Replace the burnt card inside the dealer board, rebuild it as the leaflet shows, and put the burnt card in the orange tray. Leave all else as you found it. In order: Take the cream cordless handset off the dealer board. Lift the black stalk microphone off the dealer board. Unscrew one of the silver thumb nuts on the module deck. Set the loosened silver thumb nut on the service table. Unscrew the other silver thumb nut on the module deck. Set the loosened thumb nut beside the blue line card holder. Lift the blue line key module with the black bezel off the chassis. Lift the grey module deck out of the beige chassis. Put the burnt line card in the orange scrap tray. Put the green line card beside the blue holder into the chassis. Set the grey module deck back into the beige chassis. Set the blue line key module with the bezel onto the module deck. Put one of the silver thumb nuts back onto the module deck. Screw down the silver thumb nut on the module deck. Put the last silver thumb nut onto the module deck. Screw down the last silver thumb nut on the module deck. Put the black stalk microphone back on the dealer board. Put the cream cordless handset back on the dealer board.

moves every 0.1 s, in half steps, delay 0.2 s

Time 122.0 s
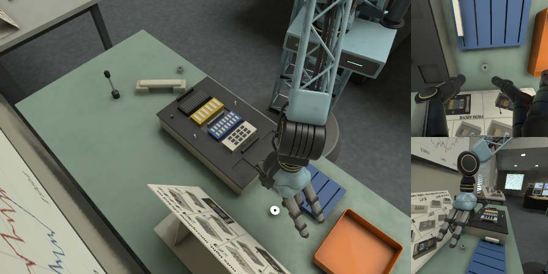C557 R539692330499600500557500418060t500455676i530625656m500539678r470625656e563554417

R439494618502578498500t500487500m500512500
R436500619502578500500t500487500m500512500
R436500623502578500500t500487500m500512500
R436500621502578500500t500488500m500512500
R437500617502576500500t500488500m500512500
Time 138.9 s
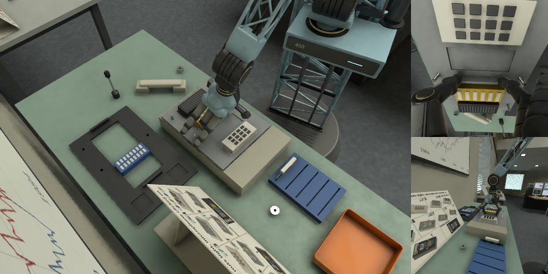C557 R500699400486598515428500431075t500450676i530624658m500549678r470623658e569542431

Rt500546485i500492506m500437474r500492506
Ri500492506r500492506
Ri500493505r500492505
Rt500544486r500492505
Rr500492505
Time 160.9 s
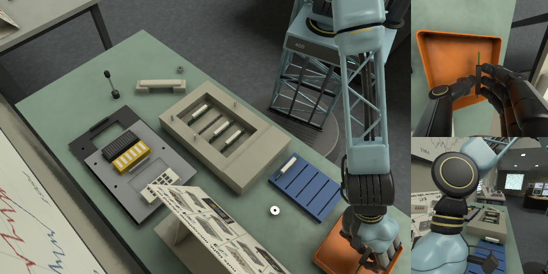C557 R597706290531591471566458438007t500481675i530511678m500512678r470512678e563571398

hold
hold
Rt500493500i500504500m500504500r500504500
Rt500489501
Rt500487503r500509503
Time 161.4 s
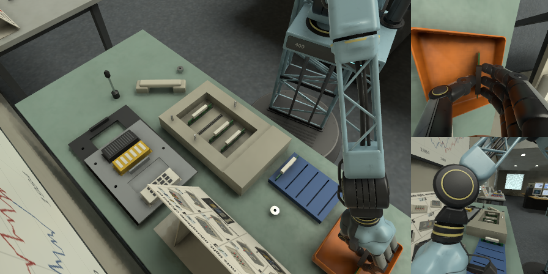C557 R598709290531591471566458438007t500481675i530511678m500512678r470512678e563573397

Rt500486503i500504499m500504499r500509503
Rt500487501i500504499m500504499r500509502
Rt500490500i500504499m500505500r500509502
Rt500490500i500505500m500507501r500509502
Rt500489500i500506501m500507502r500509502
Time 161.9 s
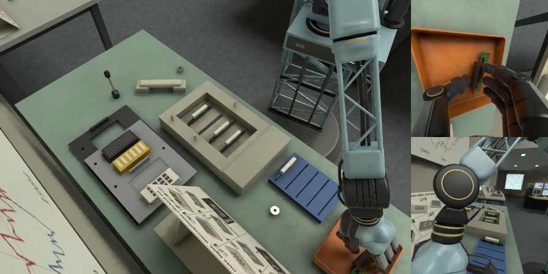C557 R598709290531591471566458438030t500464678i530517677m500517677r470523680e563572397

Rt500489499i500506500m500507501r500509501
Rt500490499i500506500m500507501r500510501
Rt500490498i500506500m500506500r500510501
Rt500490499i500507501m500507501r500510501
Ri500507501m500507501r500510501
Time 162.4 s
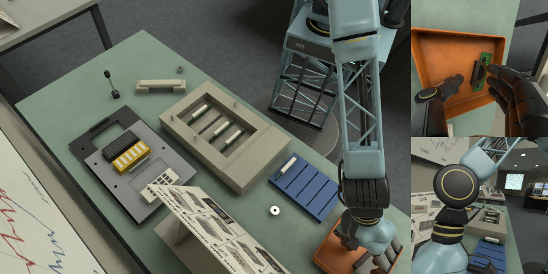C557 R598709290531591471566458438054t500450677i530525677m500527679r470537683e563572397

R498494500i500507500m500507500r500510500
R498484502504500503500i500506500m500506500r500510500
R495466505507500509500i500506500m500506500r500510500
R494446509512498514500i500507500m500506500r500510500
R487438516516504517500m500506499r500510499
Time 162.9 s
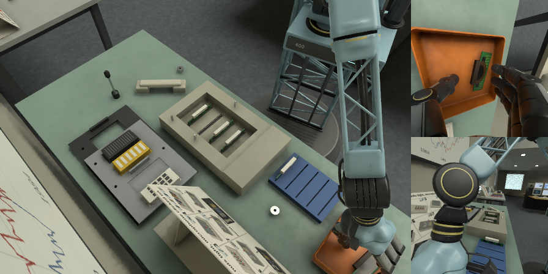C557 R597707290530591472566459437071t500442676i530535678m500537679r470551683e566570398

R479440527517512519500m500506499r500510499
R470456548517530519500m500506500r500510499
R460474573517548519500m500507500r500510499
R448492597515566519500m500506499r500510498
R440500610515576521500m500504499r500510498
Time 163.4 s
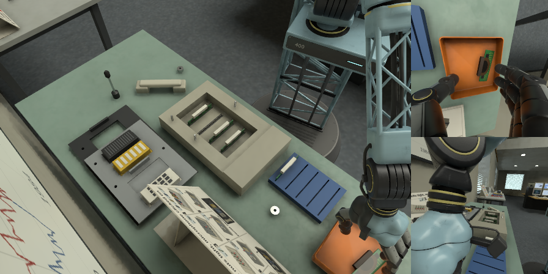C557 R592694297513597481561477424080t500442676i530541678m500545679r470566683e582557404

R435504617515582523500r500510498
R435506617515582523500m500501500r500510497
R435506617515582523500r500510497
R433504617515584523500r500510497
R433506613513582522500r500509496
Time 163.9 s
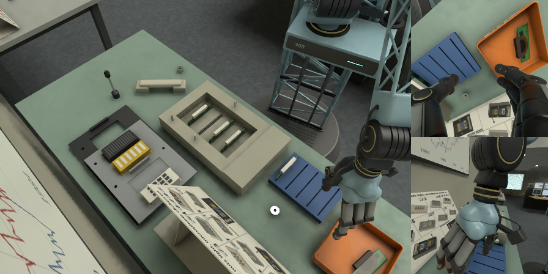C557 R576694325488599492502492400085t500442676i530541678m500550678r470581680e602547414

R436508609513578520500r500509496
R444508596513568518500r500509496
R453510580512556516500r500509496
R466510557508540511500r500509495
R478512539507526507500r500509495
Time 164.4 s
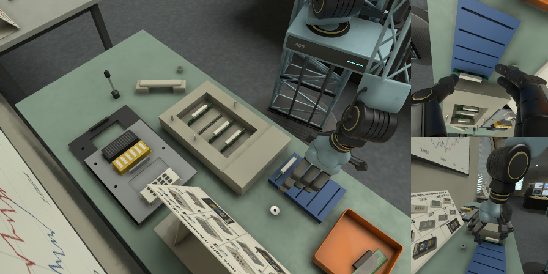C557 R561695352475596514441497419085t500442676i530541678m500550678r470595674e611546414

R489510520503514505500r500509495
Rr500509495
Rr500507496
Rr500505497
R498500500r500504498
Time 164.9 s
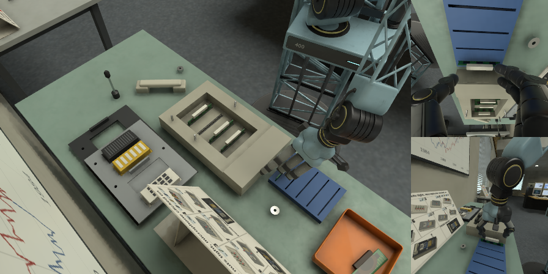C557 R557698359474594521429496430086t500441676i530541678m500550678r470608667e613548413

Rr500503498
Rr500503498
Rr500503498
Rr500502499
R500502500r500505497
R500508498r500505497
R503518496502502500500r500505497
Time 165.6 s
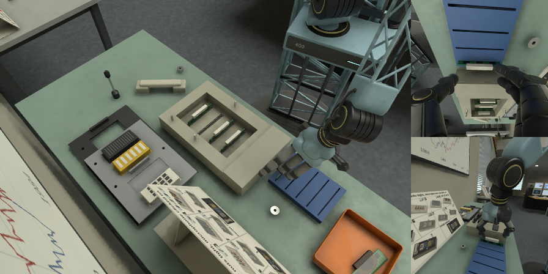C557 R557698359473594522429496430086t500441676i530541678m500550678r470616663e612548412

R503532494r500505497
R503542494r500505496
R500538498r500505496
R500526500
R502512500
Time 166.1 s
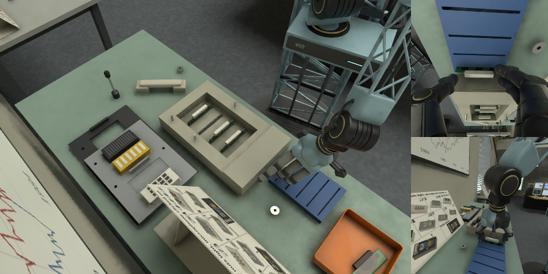C557 R557705358473594523428497430086t500441676i530541678m500550678r470624657e613553406

R502504500
Rt500500499
hold
Rt500499499
Rt500498499
Rt500509500m500488500
Rt500510500
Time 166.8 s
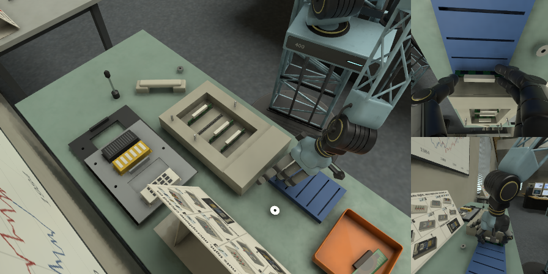C557 R558707358474594523428497430085t500441675i530541678m500550678r470626655e613553406

hold
Rt500507500m500493500
Rt500511500m500488499
Rt500516500m500483499
Rt500520500m500482498
Rt500523499m500480497
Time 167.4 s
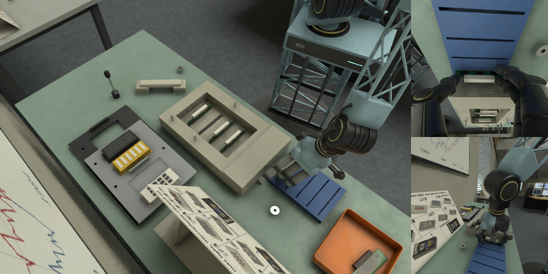C557 R558707358473594523428496430074t500447676i530541678m500544678r470626655e613553406

Rt500525498m500479496
R498502500t500526496
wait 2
R496490497
R496476499
R491448503
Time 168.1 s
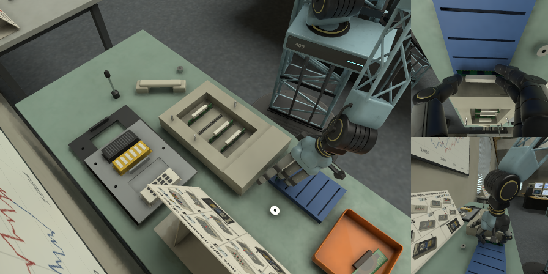C557 R558706358474594523428497430073t500450677i530541678m500546679r470626655e613553406

R485426508498500502500
R464418525
R442426545498500502500t500485501
R502502498500500500500t500480502
hold
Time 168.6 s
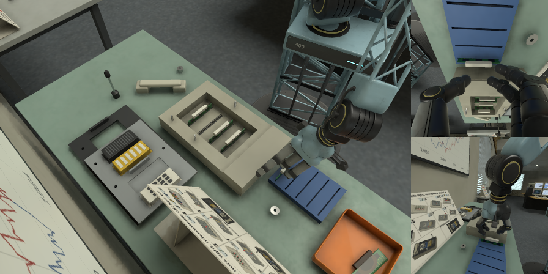C557 R553692361474594522428496430029t500472674i530541678m500525675r470626655e610544418

hold
hold
hold
R489506494
R482512485
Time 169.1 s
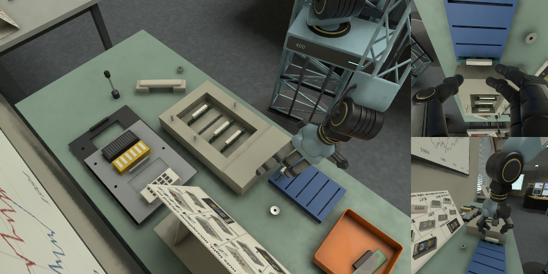C557 R555693360474594522428496430048t500452676i530541678m500524675r470626655e611546415

R459518479
R446528473
R448538473
R458544483
R475538494
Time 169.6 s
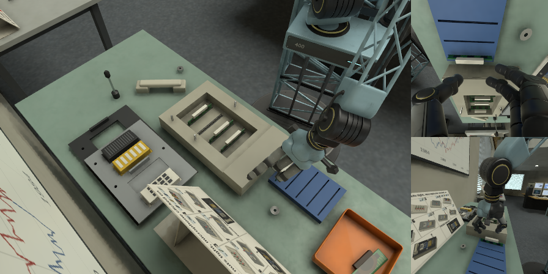C557 R547698355474594523428497430049t500452676i530541678m500524675r470626655e606552407

R486530498
R494516499
hold
R500500502
hold
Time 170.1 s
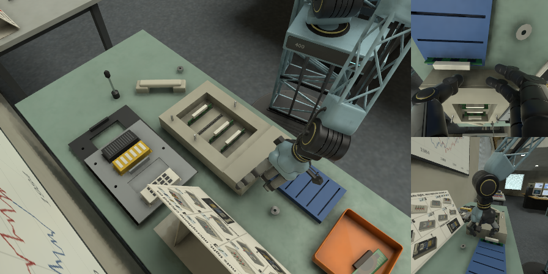C557 R542706353474594522428496430049t500452676i530541678m500524675r470626655e604556402

hold
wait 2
R497500504
R493500505
R491500507
R491500509
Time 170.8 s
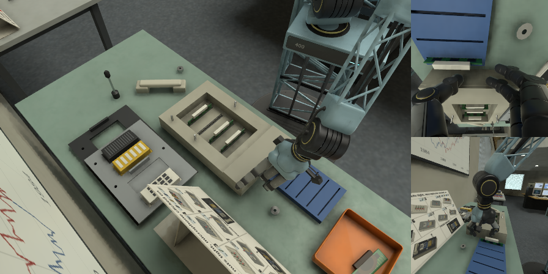C557 R541706354474594522428496430049t500452676i530541678m500524675r470626655e604556402

R492500511
R490500513t500499500
R486500514t500498501
R483500518t500497501
R480500521t500497501
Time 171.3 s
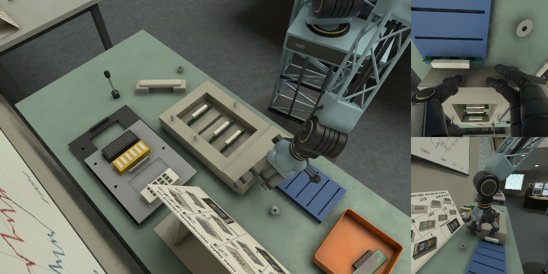C557 R541706355474594522427496431049t500452676i530541678m500524675r470626655e603555403

R478500523t500497501
R478500525
R478502525
R477502527t500501500
R475502526t500502499
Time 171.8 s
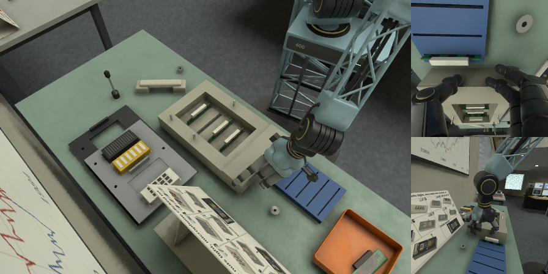C557 R539706356475594521427496432049t500450676i530541678m500522674r470626655e602555404

R475502526t500504499
R476502524
hold
hold
hold
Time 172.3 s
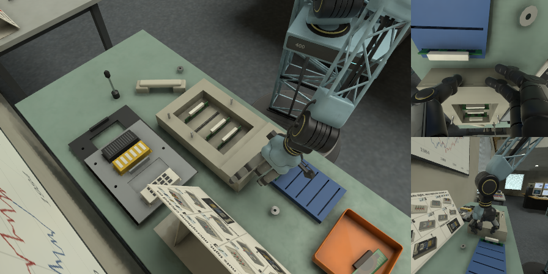C557 R537706358475594521427496431049t500450676i530541678m500522674r470626655e601554404

Rt500502501
Rt500503501
R485500516t500504501
R483502518
R480502521t500505500
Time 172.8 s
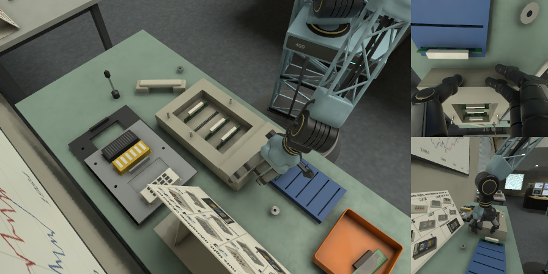C557 R537706358475594522427496431048t500451676i530541678m500522674r470626655e601554404

R478502521
R478502521
hold
R488502514
R495502505
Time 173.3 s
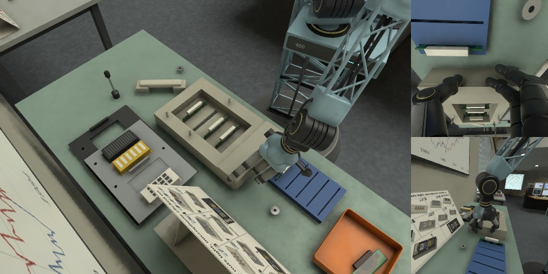C557 R536706360474594522427496431048t500452676i530541678m500523674r470626655e600554405

R500498498
R505490495t500499499
R508476491t500497499
R509458493
R507450493t500498500
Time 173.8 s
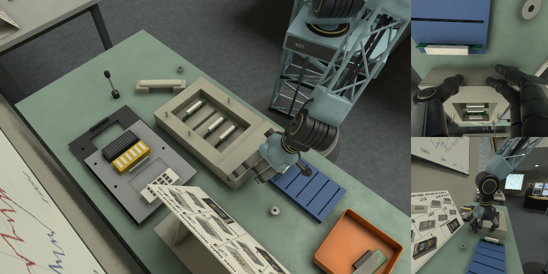C557 R536703359474594522428496431048t500452676i530541678m500523675r470626655e601553405

R498512502500500500500 B500500500
Rt500501500
hold
hold
hold
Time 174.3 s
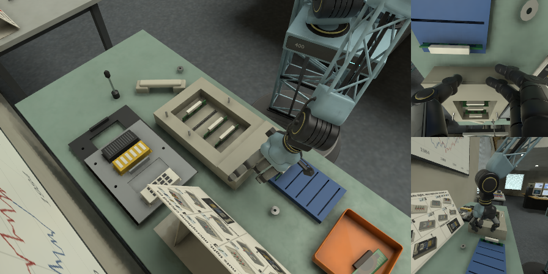C557 R536703358474594523428496431050t500450676i530541678m500524675r470626655e601553406

Rt500498500i500502500m500505501r500488509
Rt500497500i500506500m500510502r500481515
Rt500494500i500512500m500516502r500480514
Rt500492500i500514500m500519502r500481512
Rt500489500i500514500m500521501r500482509
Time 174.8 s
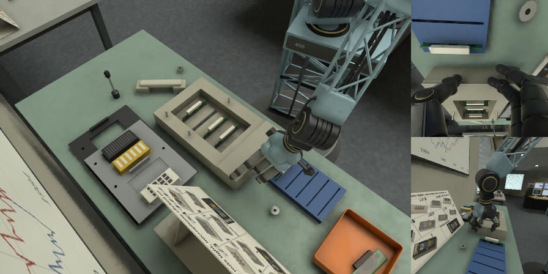C557 R536703359474594522428496431060t500449676i530546678m500532677r470611668e602553406

Rt500488500i500513500m500523501r500486507
Rt500488500i500512500m500522500
Rt500490500i500512500m500518500r500496502
Rt500488500i500511500m500515500r500498501
Rt500488500i500511500m500512500
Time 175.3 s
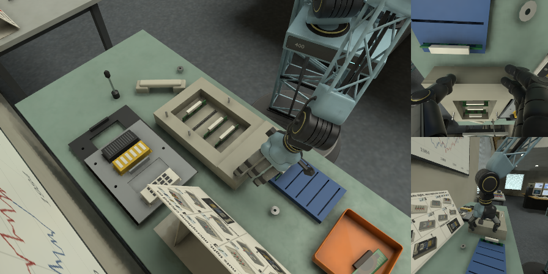C557 R536703359474594522428496431107t500434676i530566678m500564678r470592677e602553406

Rt500489501i500510500m500512500
Rt500489500i500512499m500512499
Rt500487500i500507500m500507500
Rt500490501i500507501m500506501
Ri500503501
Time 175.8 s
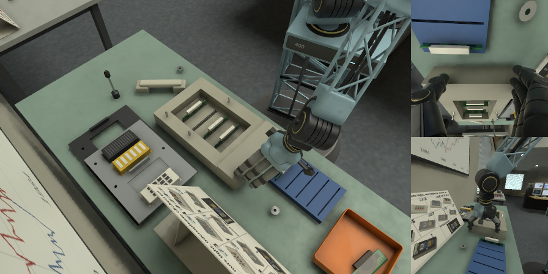C557 R536703359474594522428496431142t500417676i530583678m500582678r470591678e602553406

Ri500504500m500504500
Rt500496499i500504499m500505499
R500496500t500500499i500499499m500499499r500497500
R500488500t500504499i500494500m500495500r500493501
R502476500500498500500t500509499i500490500m500490500r500491500
